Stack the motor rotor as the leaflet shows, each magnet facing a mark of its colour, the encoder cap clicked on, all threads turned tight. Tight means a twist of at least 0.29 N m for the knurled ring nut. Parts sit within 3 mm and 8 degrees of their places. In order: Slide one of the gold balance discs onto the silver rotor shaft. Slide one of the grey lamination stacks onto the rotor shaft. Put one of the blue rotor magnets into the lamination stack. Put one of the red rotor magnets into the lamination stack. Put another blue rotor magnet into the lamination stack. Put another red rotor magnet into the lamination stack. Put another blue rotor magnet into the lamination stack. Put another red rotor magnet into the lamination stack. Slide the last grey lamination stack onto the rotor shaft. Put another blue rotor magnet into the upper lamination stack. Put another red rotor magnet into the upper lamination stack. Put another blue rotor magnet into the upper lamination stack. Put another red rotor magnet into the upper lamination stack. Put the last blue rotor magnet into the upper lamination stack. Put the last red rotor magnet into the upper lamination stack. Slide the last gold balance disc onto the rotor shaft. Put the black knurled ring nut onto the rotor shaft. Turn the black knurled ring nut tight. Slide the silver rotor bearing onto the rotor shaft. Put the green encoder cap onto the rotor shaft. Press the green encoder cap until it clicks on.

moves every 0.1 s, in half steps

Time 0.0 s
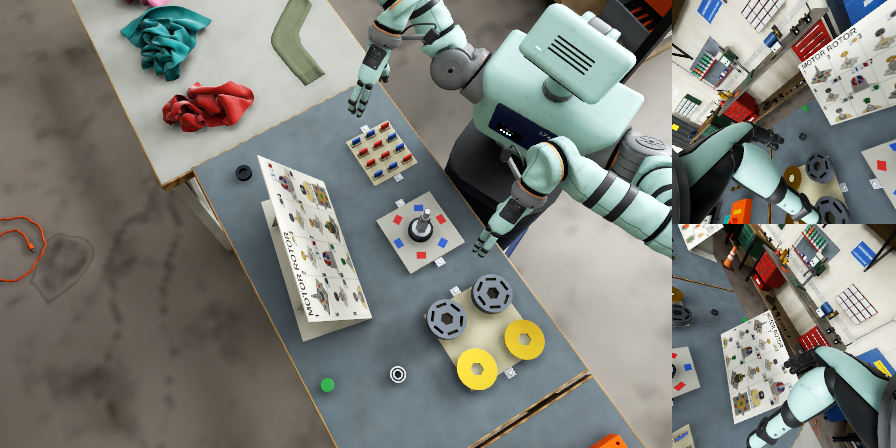C570 R511710394500600500439500420081t513490603i518589604m503590605e525695481 L572735327500600500561500579081t513510603i518411604m503410605e649694304

R504496501 L504498501
B498503496
B492511487
B484522474
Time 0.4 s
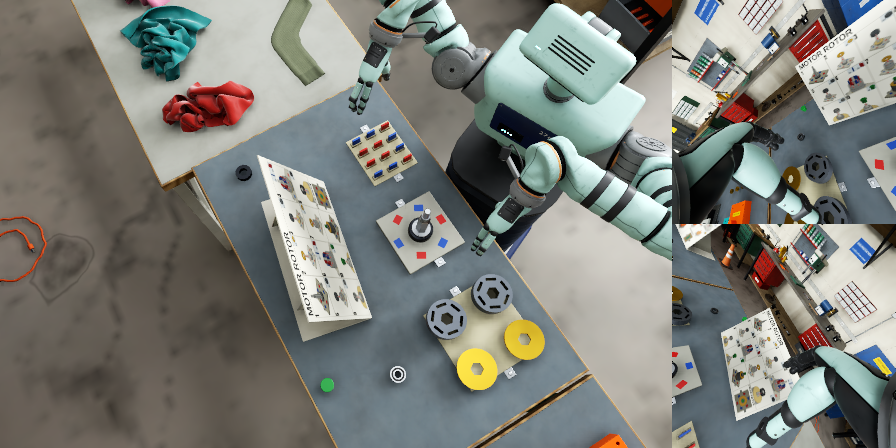C570 R513711397501600500437501422081t513490603i518589604m503590605e529695483 L572736328501600500563499578081t513510603i518411604m503410605e649694303

B477532462
B471540453
R515494500 B468546447
B466549442
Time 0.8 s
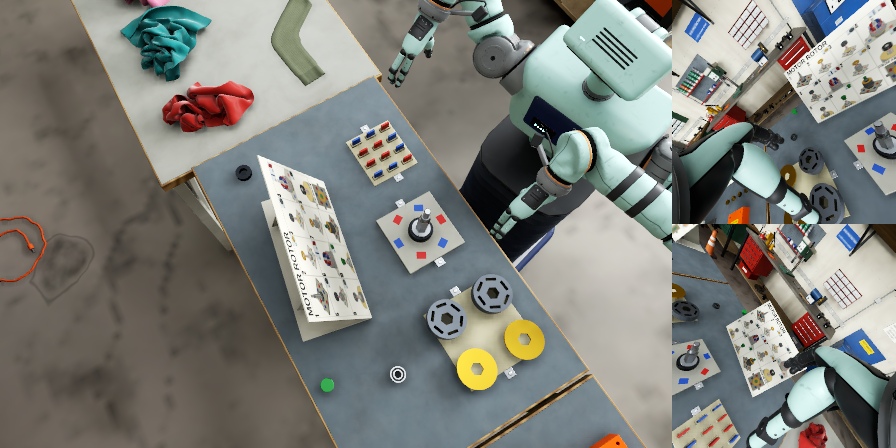C570 R537709412500600500426500432081t513490603i518589604m503590605e560694494 L585735335500600500574500567081t513510603i518411604m503410605e655694299

B466550441
B467548444
B470543449
B475536457
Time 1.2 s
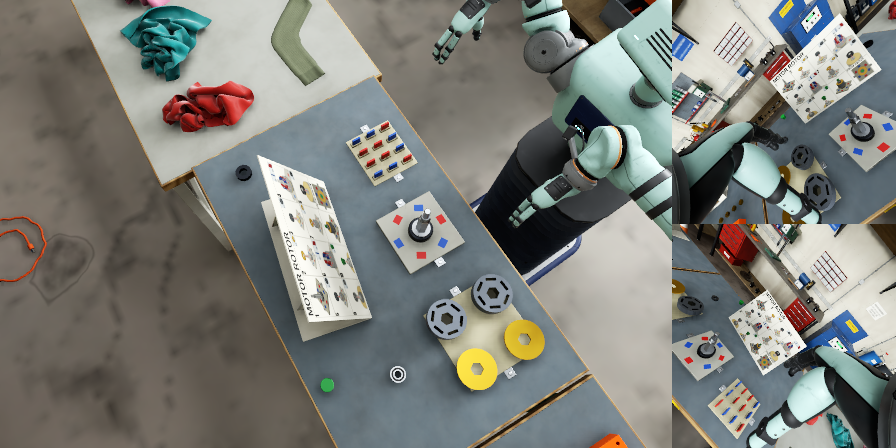C570 R561710424500600500416500446081t513490603i518589604m503590605e599695501 L596735340500600500584500554081t513510603i518411604m503410605e659694293

B481527468
B487517480
L491498504
hold
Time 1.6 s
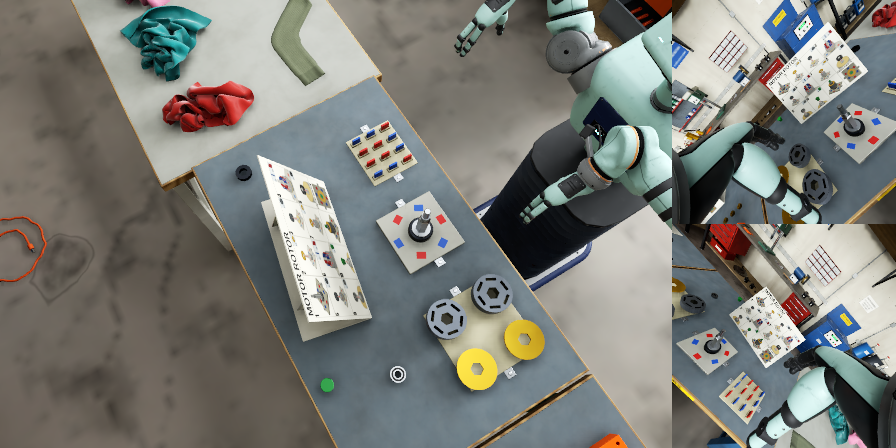C570 R570709426500600500413500450081t513490603i518589604m503590605e615695502 L600735341500600500587500550081t513510603i518411604m503410605e661694291

hold
hold
hold
hold
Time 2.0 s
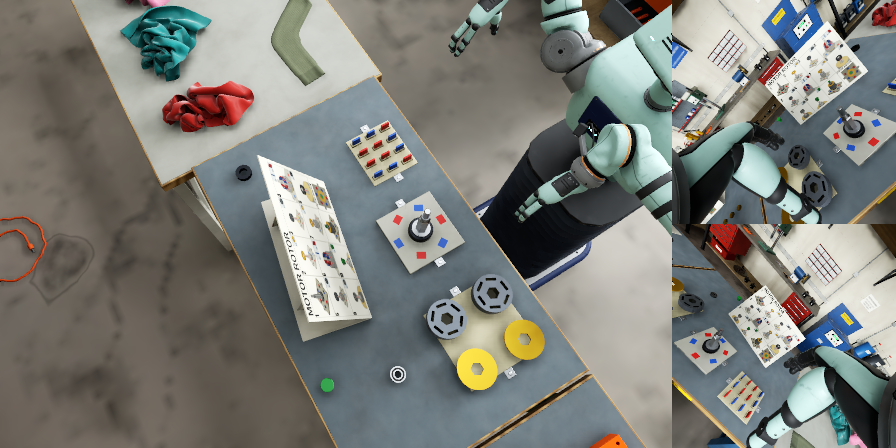C570 R568710427500600500413500450081t513490603i518589604m503590605e615695502 L599735342500600500587500550081t513510603i518411604m503410605e661694291

hold
hold
hold
hold
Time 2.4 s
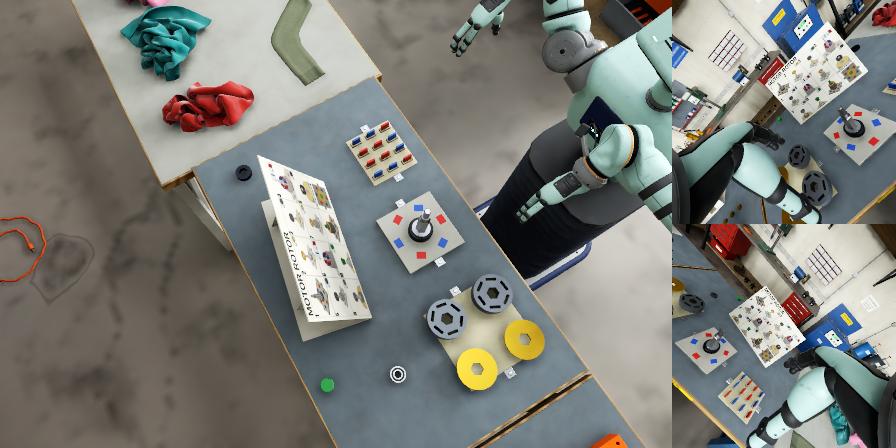C570 R569710427500600500414500450081t513490603i518589604m503590605e615695502 L599735342500600500587500550081t513510603i518411604m503410605e661694291

Lt500503499i500496498m500498499
Lt500510495i500488494m500492496
R506496500 Lt499516491i500483489m500485491
Lt499516488i500482487m500484489
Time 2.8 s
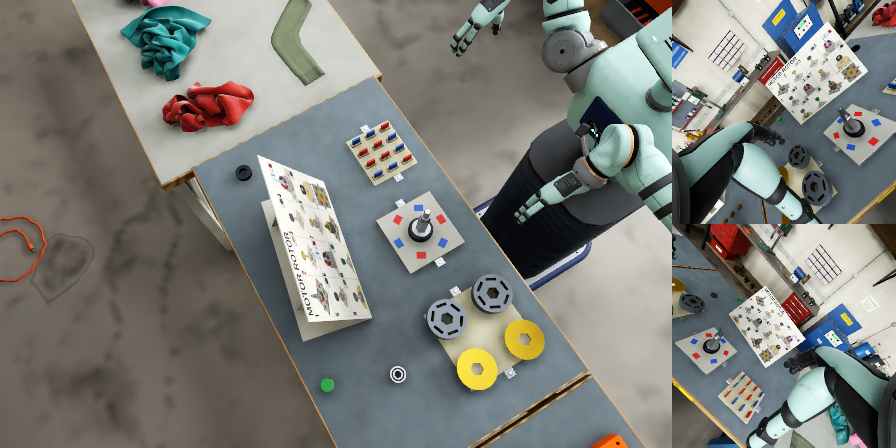C570 R569710427500600500414500450081t513490603i518589604m503590605e615695502 L599735342500600500587500550081t512523597i518400599m503400599e661694291

Lt499511490m500490492
Lt499506494i500495494m500492494
Lt501503497i500497496
hold
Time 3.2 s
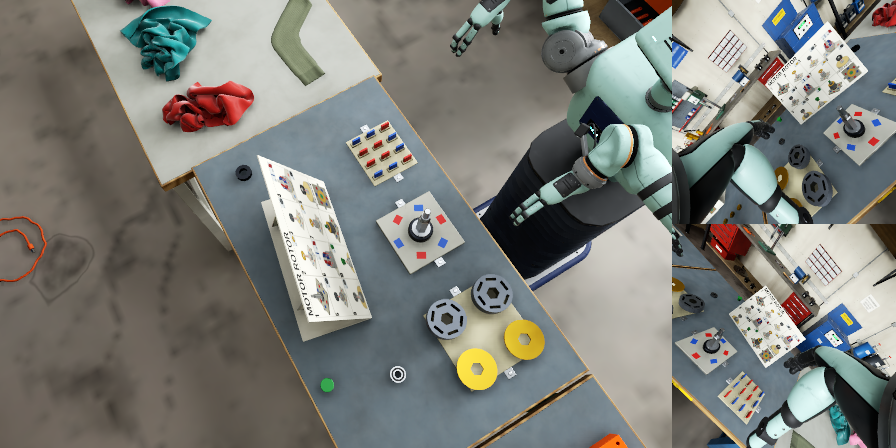C570 R569710427500600500414500450081t513490603i518589604m503590605e615695502 L599735342500600500587500550081t512531589i518391590m503390592e661694291

Li500499499m500499499
R505498497496500499500
R505498491491504495500
R505500483482506489500e498500499
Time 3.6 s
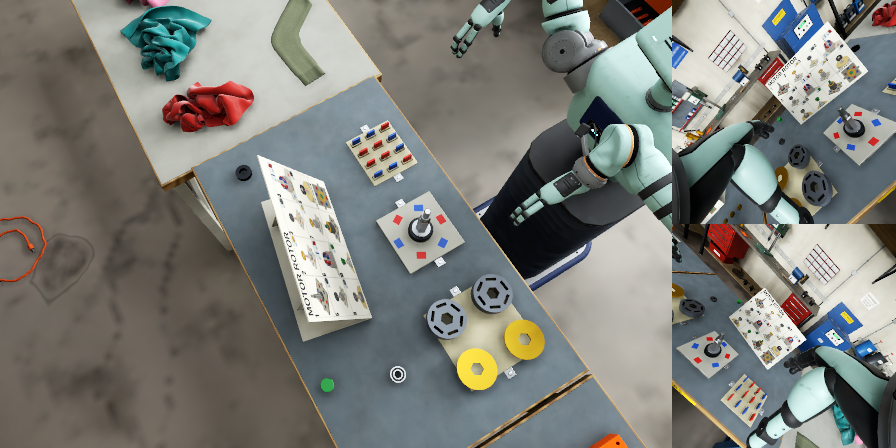C570 R569710425503600495413500451081t513490603i518589604m503590605e614695502 L599735342500600500587500550081t513531589i518390590m503389591e661694291

R507500475474510482500e498504501
R511498468465514476500e491508504
R513494460457518467500e486512504
R513488454449522459500e484514506
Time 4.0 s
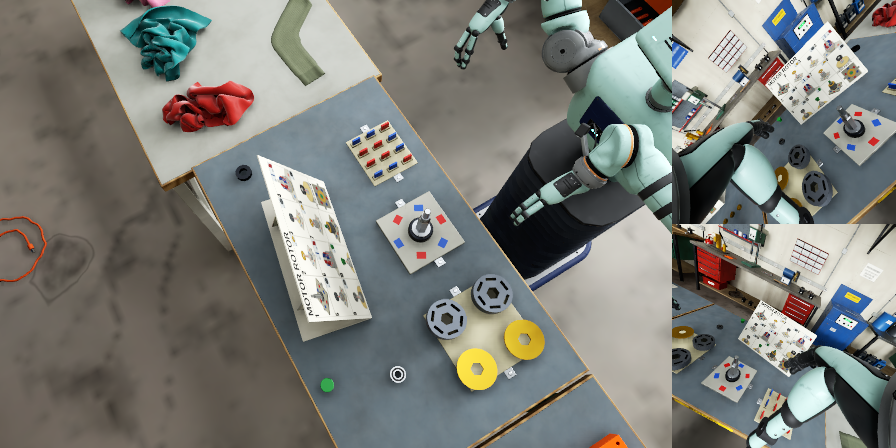C570 R571710416522591466408507461081t513490603i518589604m503590605e613697503 L599735342500600500587500550081t513531589i518390590m503389591e661694291

R512482449442526449500e483518508
R511470447437530437500e481518507
R506460448432534425500e478522506
R497448451428536414500e477524508
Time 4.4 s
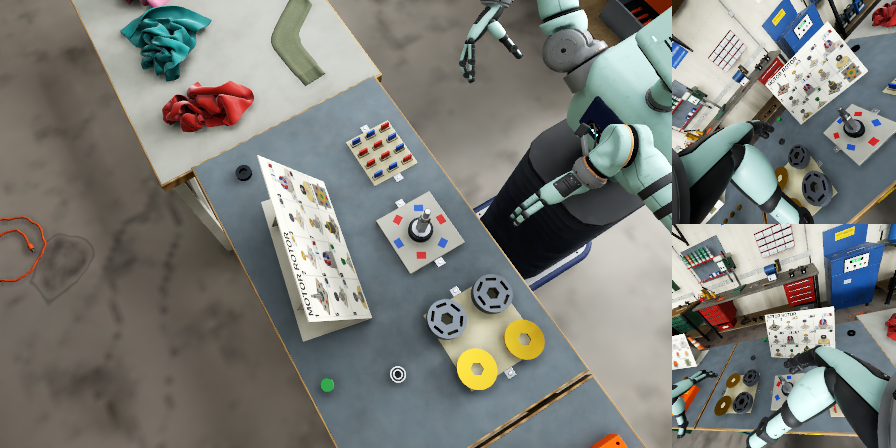C570 R573701403545544422412540472081t513490603i518589604m503590605e609701505 L599735342500600500587500550081t513531589i518390590m503389591e661694291

R485440458428538399500e476524506
R471436469428538387500
R453438481429538374500
R434446492430536364500
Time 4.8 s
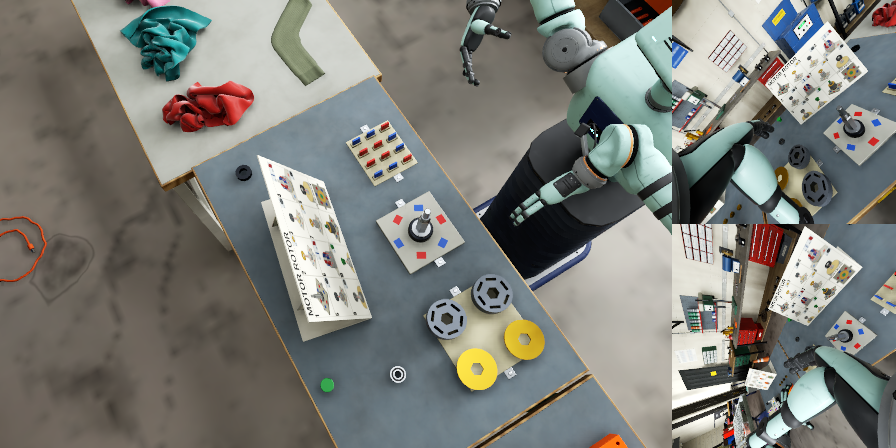C570 R564685397520462410462582457081t513490603i518589604m503590605e604706505 L599735342500600500587500550081t513531589i518390590m503389591e661694291

R416462504432532357500
R405484513432528350500e467530499
R398510517433526346500e465532499
R397538519431522346500
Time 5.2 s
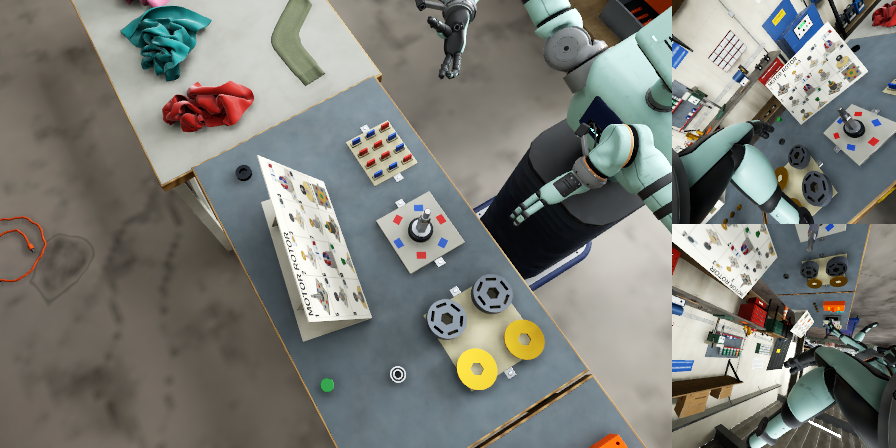C570 R538684401440446442535548420081t513490603i518589604m503590605e597712505 L599735342500600500587500550081t513531589i518390590m503389591e661694291

R403564521432522348500
R412590519434526351500
R419620517435532351500e466530488
R431648516442540359500e463530484
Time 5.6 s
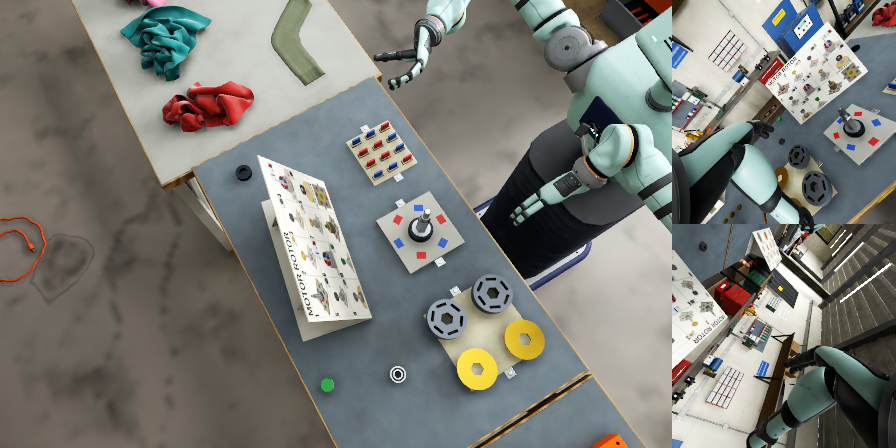C570 R517710406407521471520462410081t513490603i518589604m503590605e590717503 L599735342500600500587500550081t513531589i518390590m503389591e661694291

R451666513453546369500e460534481
R474674511468550383500e458538478
R499666512481548397500
R520650512490546410500
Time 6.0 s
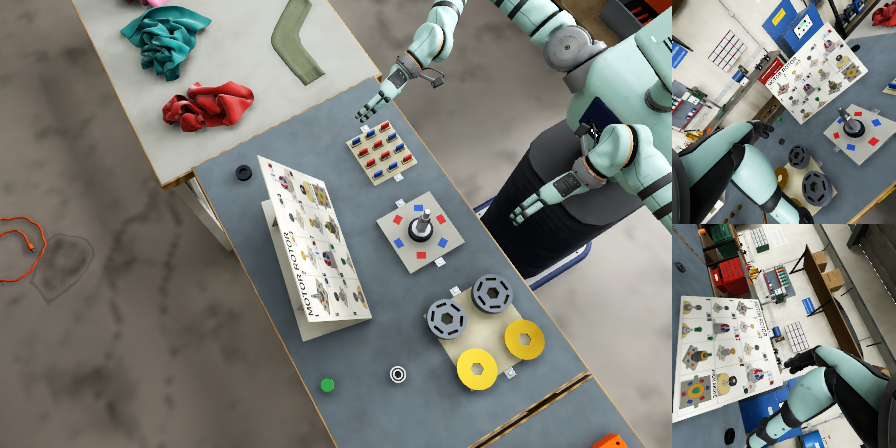C570 R513750410447584487448456427081t513490603i518589604m503590605e582725499 L599735342500600500587500550081t513531589i518390590m503389591e661694291

R533630509497542422500
R539608509501536436500
R539586509504530447500
R537564508505524458500
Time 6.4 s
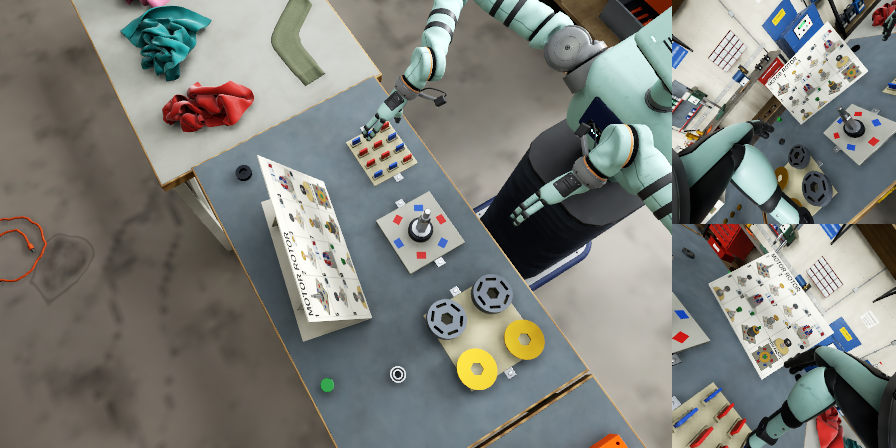C570 R522774412488599497418488444081t513490603i518589604m503590605e577731495 L599735342500600500587500550081t513531589i518390590m503389591e661694291

R529544506506518471500
R520526503505512483500
R512510501502506492500
hold
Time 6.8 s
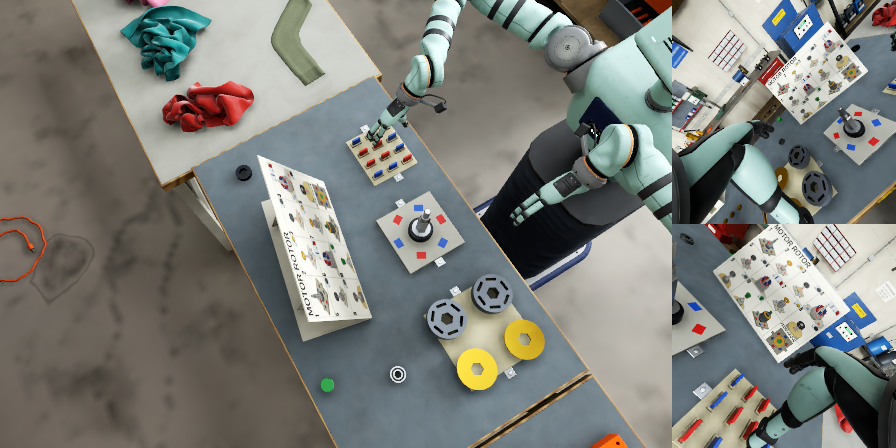C570 R526780413500600500413500451081t513490603i518589604m503590605e575732494 L599735342500600500587500550081t513531589i518390590m503389591e661694291

hold
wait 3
R504492499
hold
hold
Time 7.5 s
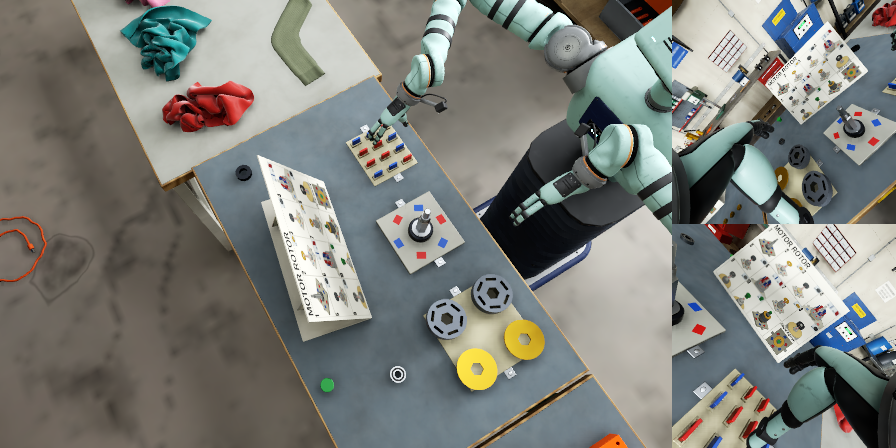C570 R526779413500600500413500451081t513490603i518589604m503590605e575732494 L599735342500600500587500550081t513531589i518390590m503389591e661694291

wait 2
Rt500496499i500505498m500502499
Rt499489494i500513493m500509495
Rt500484490i500517488m500512492
Rt500484488i500516488m500517488
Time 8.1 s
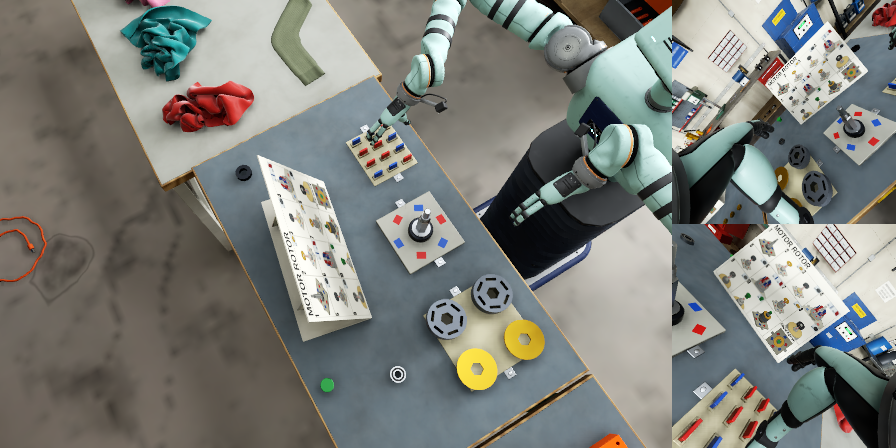C570 R526779413500600500413500451081t512480598i518600599m503597601e575732494 L599735342500600500587500550081t513531589i518390590m503389591e661694291

Rt500489491
Ri500505495m500509494
hold
Rt501499499
